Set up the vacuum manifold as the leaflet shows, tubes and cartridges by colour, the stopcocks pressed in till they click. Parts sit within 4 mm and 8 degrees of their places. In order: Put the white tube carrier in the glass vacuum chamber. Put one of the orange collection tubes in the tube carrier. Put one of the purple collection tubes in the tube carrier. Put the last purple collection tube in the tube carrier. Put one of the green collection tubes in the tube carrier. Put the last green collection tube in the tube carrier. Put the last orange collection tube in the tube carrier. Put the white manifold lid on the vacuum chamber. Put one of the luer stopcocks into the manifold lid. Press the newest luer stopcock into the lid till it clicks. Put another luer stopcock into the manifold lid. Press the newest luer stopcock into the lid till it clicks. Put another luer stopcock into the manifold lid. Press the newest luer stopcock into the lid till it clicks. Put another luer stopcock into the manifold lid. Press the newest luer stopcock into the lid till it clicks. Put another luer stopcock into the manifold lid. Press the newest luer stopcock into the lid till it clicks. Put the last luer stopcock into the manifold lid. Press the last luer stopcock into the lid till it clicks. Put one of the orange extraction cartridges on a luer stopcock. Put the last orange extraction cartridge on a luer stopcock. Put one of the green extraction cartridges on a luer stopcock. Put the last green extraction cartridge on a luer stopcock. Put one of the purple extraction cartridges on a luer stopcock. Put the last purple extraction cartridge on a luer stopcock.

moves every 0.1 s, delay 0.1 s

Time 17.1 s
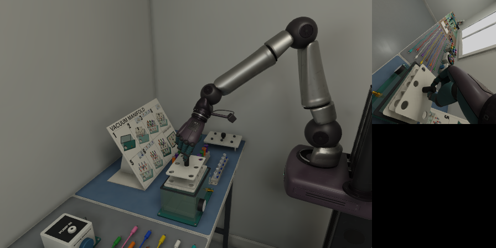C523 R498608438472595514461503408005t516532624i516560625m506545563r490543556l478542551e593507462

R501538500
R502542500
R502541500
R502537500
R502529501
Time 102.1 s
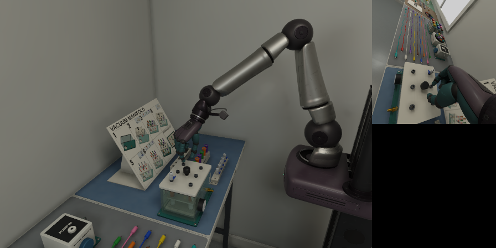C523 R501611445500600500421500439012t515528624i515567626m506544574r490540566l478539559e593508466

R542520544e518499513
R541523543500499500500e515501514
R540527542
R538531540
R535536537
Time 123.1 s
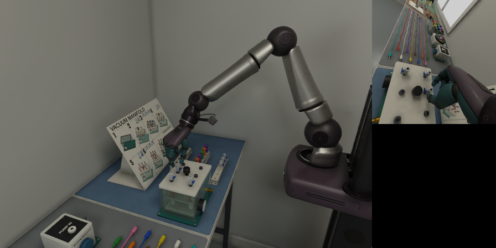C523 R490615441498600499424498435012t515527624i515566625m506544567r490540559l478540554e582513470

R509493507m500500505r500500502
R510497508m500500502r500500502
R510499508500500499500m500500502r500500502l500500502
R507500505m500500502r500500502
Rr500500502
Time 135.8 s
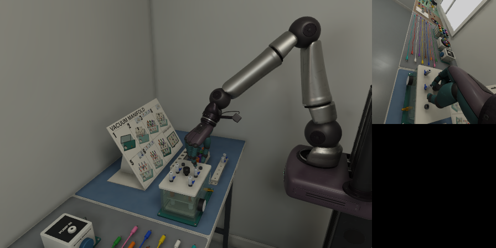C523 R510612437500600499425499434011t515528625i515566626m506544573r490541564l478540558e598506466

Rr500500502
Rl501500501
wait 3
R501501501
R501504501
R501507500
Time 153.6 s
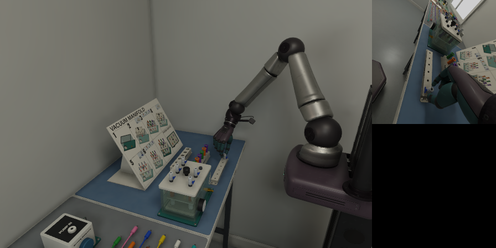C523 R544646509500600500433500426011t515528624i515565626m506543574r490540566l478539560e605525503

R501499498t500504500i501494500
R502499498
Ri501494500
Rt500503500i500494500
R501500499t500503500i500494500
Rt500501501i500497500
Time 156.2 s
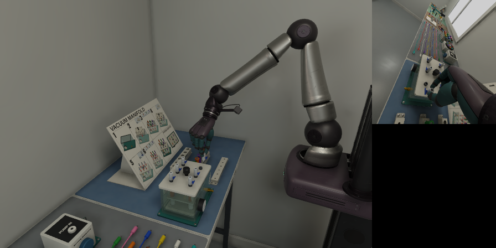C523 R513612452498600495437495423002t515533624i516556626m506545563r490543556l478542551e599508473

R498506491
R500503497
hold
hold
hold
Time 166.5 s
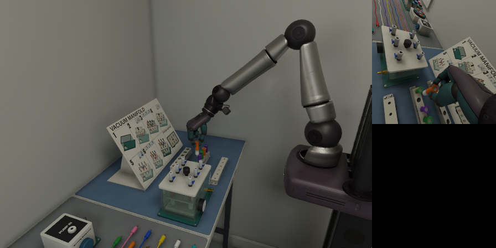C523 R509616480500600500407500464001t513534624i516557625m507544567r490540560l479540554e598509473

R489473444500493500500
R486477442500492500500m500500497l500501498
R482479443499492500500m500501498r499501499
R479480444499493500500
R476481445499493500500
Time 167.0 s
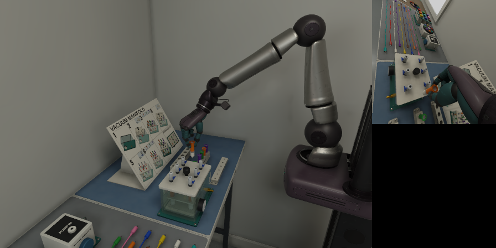C523 R502605455500600500411500454001t514534624i516557625m507544564r490541557l478541551e599505462

R472482447500493500500m500501499r500501499
R469484450500493500500
R468488457
R471495465
R480503477500499501500
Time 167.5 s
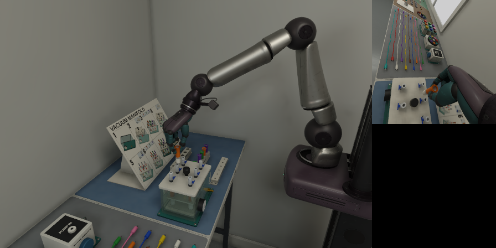C523 R489598433501600500416501446002t514534624i516557625m507545563r490542556l478541551e590507458

R489508487
R496507496
hold
hold
hold
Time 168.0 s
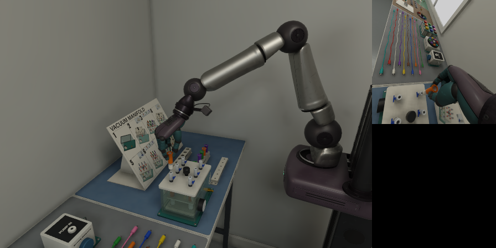C523 R484601428500600500416500445002t514534624i516557625m507545563r490542556l478541551e584509457

hold
hold
Rt508530486r500501499
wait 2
R502500501498500501500
R502501501497500502500t503530487
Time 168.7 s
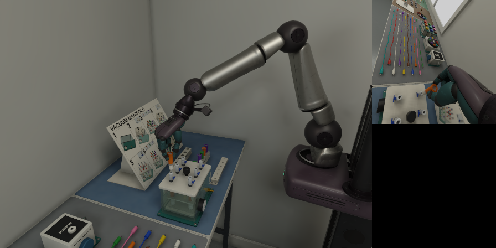C523 R484601428500600500416500445002t518535624i516558625m507545563r490543556l478541551e584509457

R502502501
R501503500
R501505500
R501505500
R502503501
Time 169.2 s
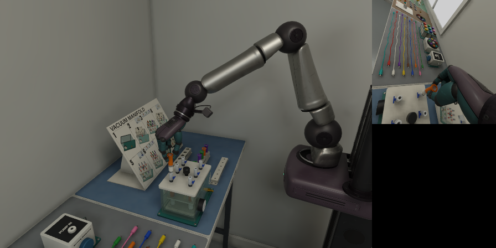C523 R484602428498600498416497445002t518535624i516558625m507545563r490543556l478541551e584510459

R502502501
hold
Rt502529487
hold
hold
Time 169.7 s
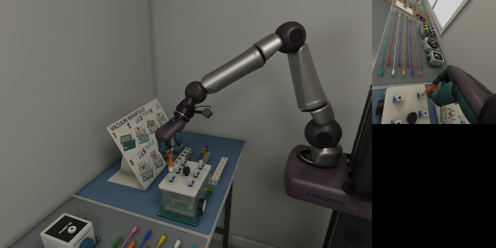C523 R484602428498600498416497445002t517535624i516558625m507545563r490543556l478541551e583510459

R502500500
R502498500
R502497501
R502496501
R502496501500500501500t501529487i506471485
hold
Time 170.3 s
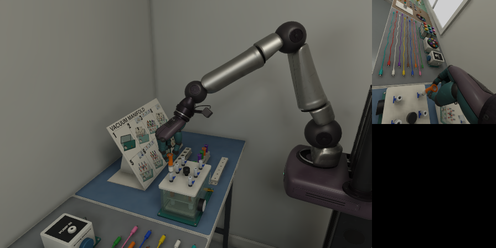C523 R484602428498600498416497445002t517535624i516558625m507545563r490543556l478541551e584510459

hold
hold
hold
R501499501
R501500501501500501500
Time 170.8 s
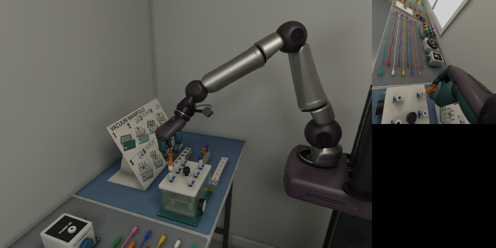C523 R484601428497600498416497445001t513535624i516558625m507545563r490543556l478541551e584510459

R501501501t508529487
R502502501501500501500
R502502501
R502503501
hold
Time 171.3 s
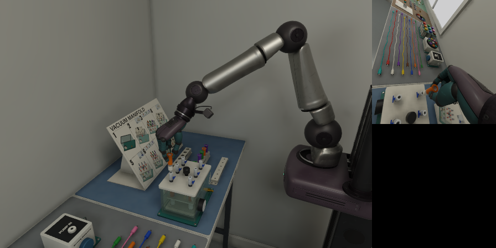C523 R484602428496600499416496445001t513535624i516558625m507545563r490543556l478541551e584510459

hold
hold
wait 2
R501499500
R501498500
R502496500t509529487
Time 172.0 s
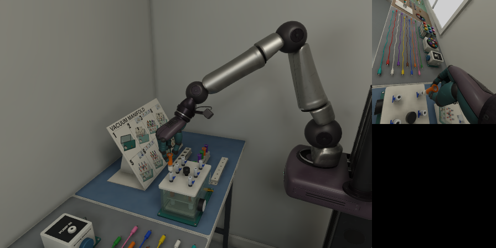C523 R484602428496600499416496445001t513535624i516558625m507545563r490543556l478541551e584510459

R502495501
hold
hold
hold
Rt502529487
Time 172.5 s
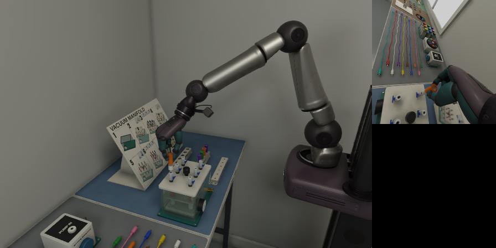C523 R484601428497600499416496445002t519534624i516558625m507545563r490543556l478541551e585509459

hold
hold
R501500500501500500500
hold
R501501500502500500500
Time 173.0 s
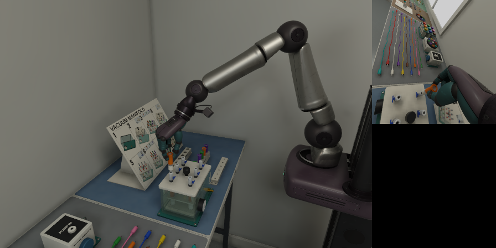C523 R484601428497600499416497445002t518534624i516558625m507545563r490543556l478541551e585509459

R502502500
R502503500
R502503500t501529487
hold
hold
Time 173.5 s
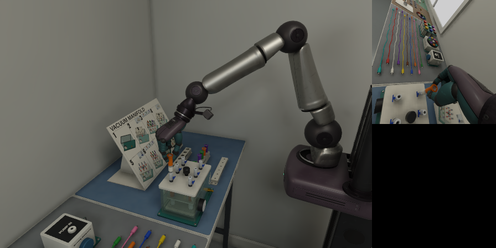C523 R484603428497600501416498445002t517534624i516558625m507545563r490543556l478541551e584509458

hold
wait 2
R502502501
R502505501
R502509501
R502512501
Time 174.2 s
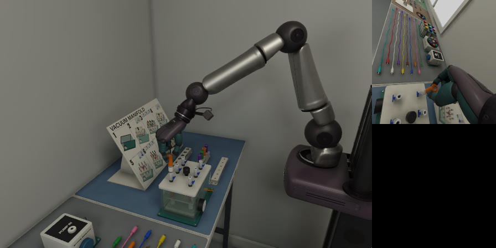C523 R484603428496600501416497445002t517535624i516558625m507545563r490543556l478541551e584510458

R502514501
R503513501
hold
R503507502500500500500
hold
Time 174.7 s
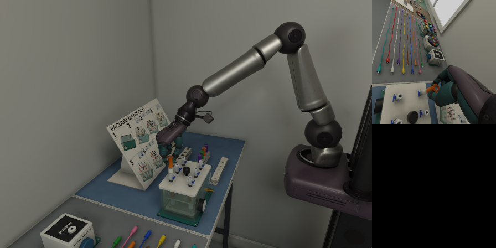C523 R484606428496600501416497445002t516535624i516558625m507545563r490543556l478541551e582510459

hold
R502507501
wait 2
R502504502t501515495i503484494
R502501502t500501500i500499500
Rt500498500i500502500
R502501501t500496500i499504500
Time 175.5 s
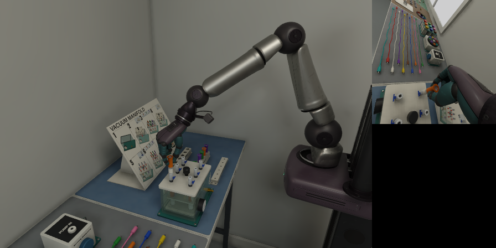C523 R484606429496600501416497445004t515533624i516559626m507545563r490543556l478541551e583510459

Rt500490500i499510500m500500502r500499502l500499502
R502498500t500490500i499511500m500498506r500497503l501497503
R502491500t500494500i500507500m500499504r500498506l500498505
R502482501t500499500i500502500m500499507r500499504
R502470503i500499500m499500506l500500502
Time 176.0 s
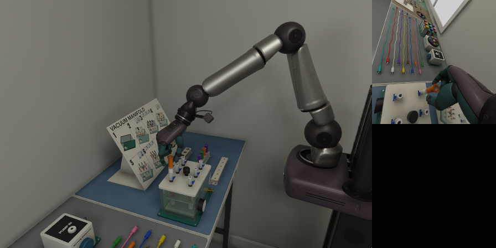C523 R484605429496600501416497445018t515523624i515570626m507544567r490540560l478539555e583510459

R504462507r500500502l501500502
R510464519500501500500r500500502
R516473533m500500502r500500502
R522486547499503499500r500500502l500500502
R525497555499505499500r500500502
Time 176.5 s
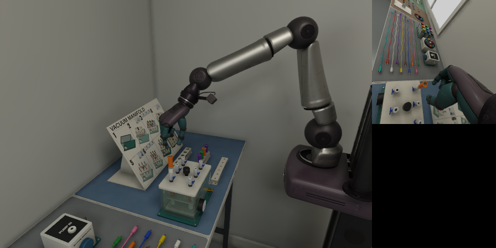C523 R488591436496600501416497446017t515524624i515570626m506543574r490541563l479539558e592506458

R526506558499506499500r500500502
R526510559500506499500
R526514558500506499500e511498505
R527517558500506499500
R526519557500506499500
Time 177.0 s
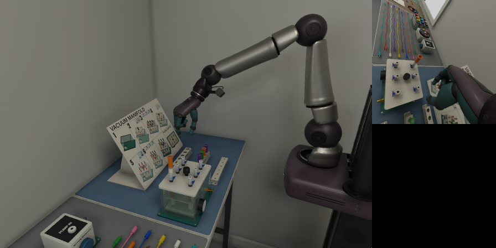C523 R499595462498600500411498454017t515524624i515570626m506543574r490541565l478539559e600505461

R526521557500505499500
R525523556500505499500
R525525555500506499500
R524527554500506499500
R524529553500506499500
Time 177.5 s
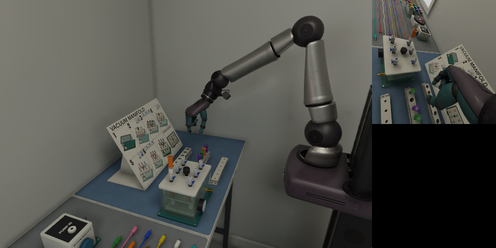C523 R509605487499600500408499462017t515524624i515570626m506543574r490541566l478539559e601506467

R523533550500505500500
R521538547500505500500
R518545538
R513550529
R508552516501501500500
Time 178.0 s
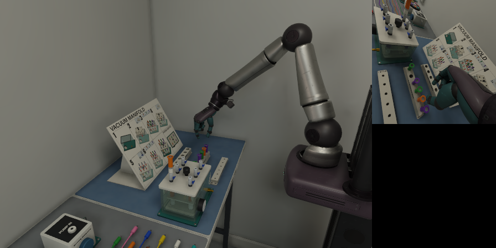C523 R518622508500600499405499468017t515524624i515570626m506543574r490541566l478539559e599512482

R504550507
R502540500
R501528498500500500500
R501515499
hold
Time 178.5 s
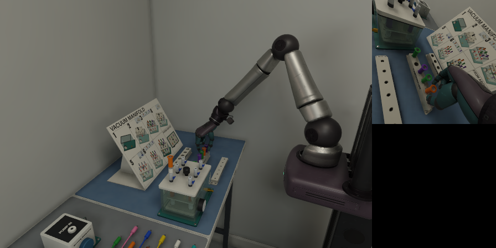C523 R520641510500600500405500469017t515524624i515570626m506543574r490541566l478539559e596521496

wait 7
R500499499
hold
hold
hold
R501500499t500504500i500494500
R500500498
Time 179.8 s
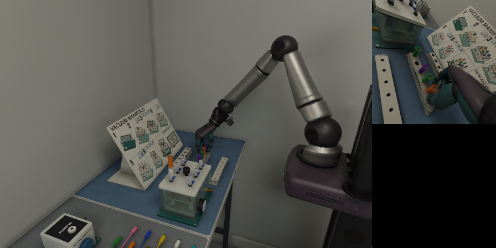C523 R519641510500600500405500469017t515524624i515569626m506543574r490541566l478539559e595522497

Rt499504500i500494500
R500499499t499504500i500494500
Rt500504500i501494500
Rt500504500i501494500
Rt500504500i501494500
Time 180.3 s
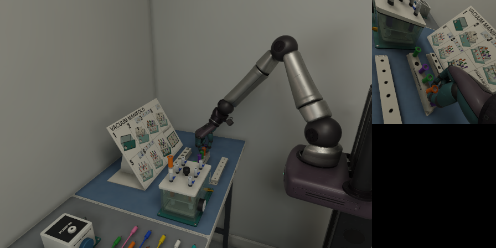C523 R519641510500600500405500469006t515531624i516560626m506544574r490541566l478539559e595522497

R501498500t501505499i501493498
R501492500t502516495i503483493m500500497r500500498l501501498
R501483500t503527488i505473486r500500497
R501469499t504530487i505472485m500500497l501500497
R501457497t505531486i505472485m500500497r500500497l500500498
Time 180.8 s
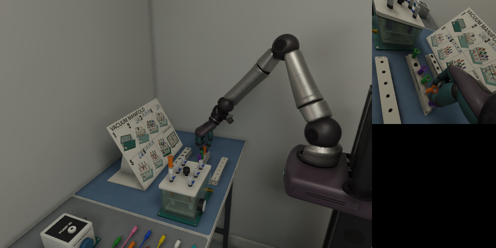C523 R519638510500600500405500469002t514533624i517556625m506544572r490541563l479540557e596521495

R500448492500499500500t505523491i504479490m500500497r500500497l500500498
R498444484500498500500t505515495i502487495m500500497l500500498e509475458
R495447472500496500500t505514496m500500497r500500497l501501498
R493454460500495500500m500500497l501501498
R492464451499495500500m500500497r500501497l500501498
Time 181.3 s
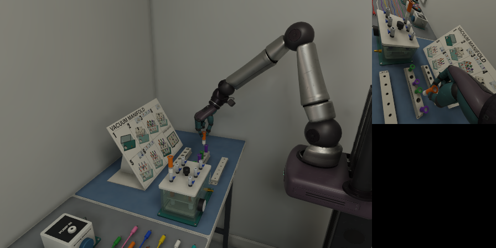C523 R518615504499600500406500466003t515532624i516556625m506544567r490541559l479540554e600510479

R491471445499495500500
R490477442499495500500i502487495m500500497l500501498
R489482440500494501500r499501499
R489486440500494501500
R489489439500494501500
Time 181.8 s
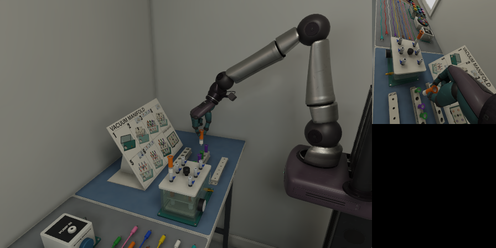C523 R513604479499600500409499459003t515532624i516556625m506544564r490542557l479541551e604505465

R489490438499495500500m500501499r500501499
R489492438499495500500
R489494438499495501500
R489495439500495501500
R488495439499495501500
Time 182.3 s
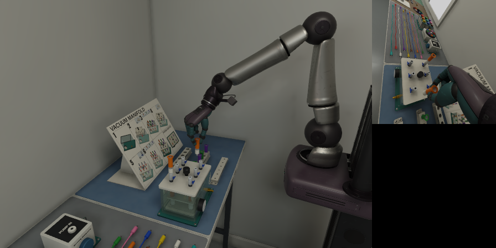C523 R507601451499600499413498451004t515532624i516556625m506545563r490543556l479542551e605503458

R488496439499495501500
R489498443499496501500
R491499450500497501500
R493501462
R496502475500499500500
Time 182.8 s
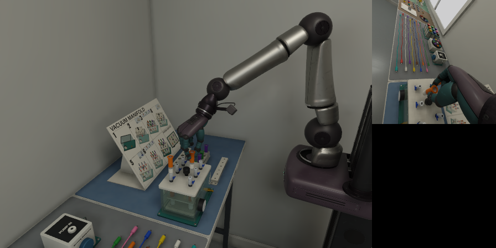C523 R502600426498600499416498446004t515532624i516556625m506545563r490543556l479542551e600504455

R498503488
hold
R501500499
hold
hold
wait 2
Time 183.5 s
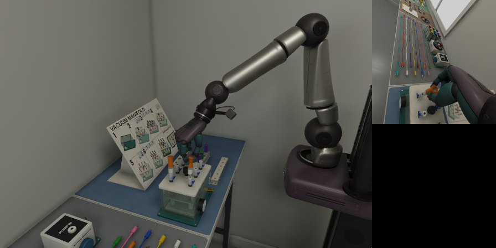C523 R501601421498600499416498445004t515532624i516556625m506545563r490543556l479542551e597504454

R502499501
hold
R502499502
R503499502
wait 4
R500500500501500499500
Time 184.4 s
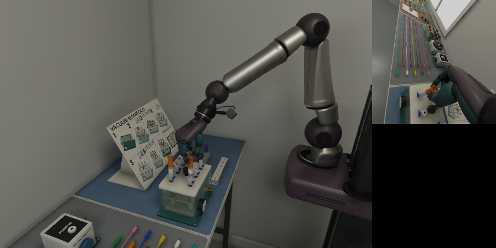C523 R501601421498600499416498445004t515532624i516556625m506545563r490543556l479542551e598504454

R500501500502500499500
R500502499
R501503500
R501504500
R501504501
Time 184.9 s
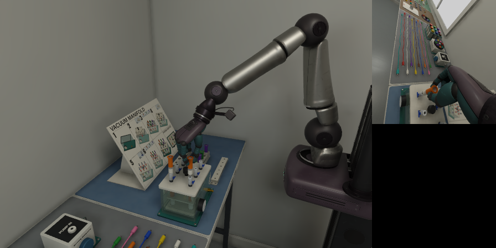C523 R501602421499600500416500445004t515532624i516556625m506545563r490543556l479542551e597504454

hold
hold
R502500500
hold
hold
hold
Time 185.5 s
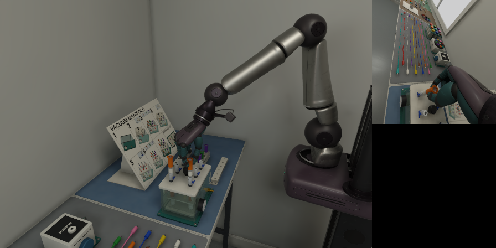C523 R501603421499600500416500445003t515532624i516556625m506545563r490543556l479542551e596505454

R502502501
R502505501
R502509501t502517495i502486495
R502512501t503520493i503483493
R502512501t504523492i504480492
R502511501t504525490i504477490
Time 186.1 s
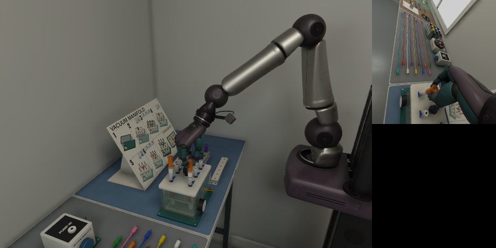C523 R501605421499600500416499446003t515533624i516557625m506545563r490543556l479542551e595505454

R502506501t503528489i505474488
Rt503530486i506471485
Rt503529487
Rt504529487
hold
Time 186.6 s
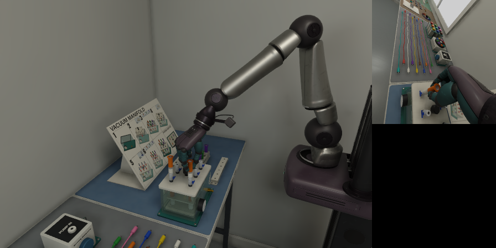C523 R501607421499600500416500445002t515534624i516557626m506545563r490543556l479542551e593506455

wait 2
Rt503521492i504479491
R502500501t501506498i501494498
Rt500499500i500501500
Rt500497500i500503500
Rt499495500i499506500m500500501r500500501
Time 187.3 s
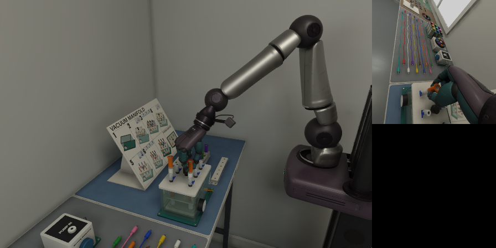C523 R501607421499600500416500445004t516533624i516558626m506545563r490543556l479542551e593505455

R501498500t499489500i499512499m500500502r500498503l500498503
R501491500t499493500m500499507r500498506l500498505
R501482501i500506500m500499504r500499504l500499504
R502471502i500501500m500499507l500500502
R501464505t500501500m500500505r500500502l500500502
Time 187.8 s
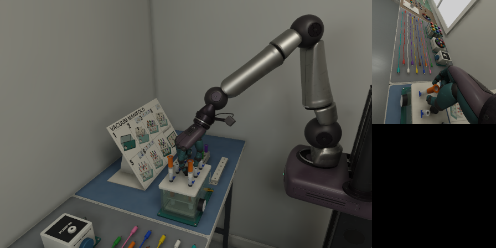C523 R501605421500600500416500445019t515524624i515571625m506544568r490541561l478540555e595505455

R500467514i500499500m500500505
R498477526r500500502
R498492541m500500502r500500502l501500502
R499504552r500500502
R502514558r500500502
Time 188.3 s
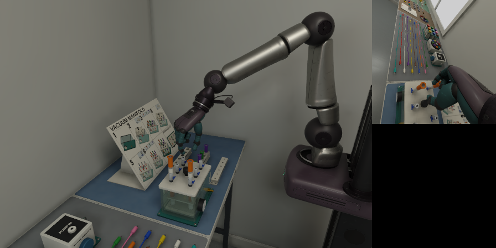C523 R500594429499600500416500445017t515524624i515570625m507544573r490541564l478540557e601503454

R504518559l500500501
R507521559
R509524558
R511527557
R511531554500500499500
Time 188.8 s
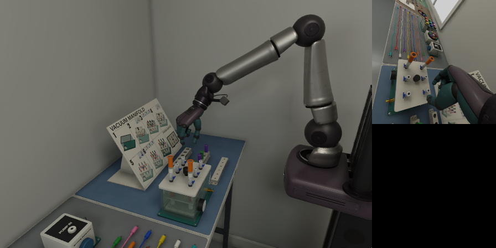C523 R501602455499600500416500445017t515524624i515570625m507544574r490541565l478539559e598505463

R512537548
R511543542
R510551532
R508555523
R505555512e480525534
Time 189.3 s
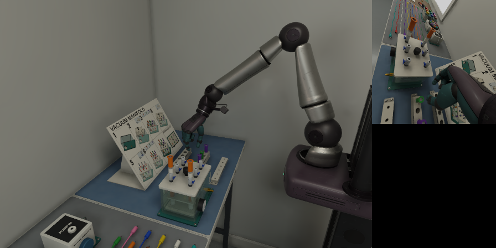C523 R506619476500600500416500445017t515524624i515570625m507544574r490541565l478539559e593512477

R503549505e481525530
R502538501e485521523
R502526500e490515517
R501514500e494509509
Re497504504
